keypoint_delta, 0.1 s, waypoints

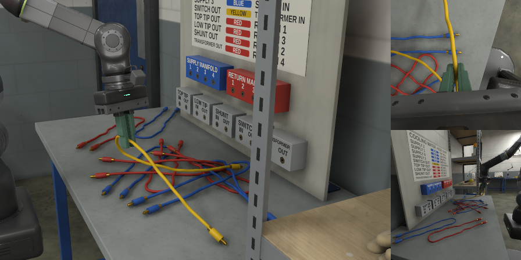R -147 343 946, 13 98 -14, -73 0 -68, 7. Base. Camera 498, 0 31 95, 100 -1 0

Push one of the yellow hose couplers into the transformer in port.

R484544514502500503494500498 B500500500
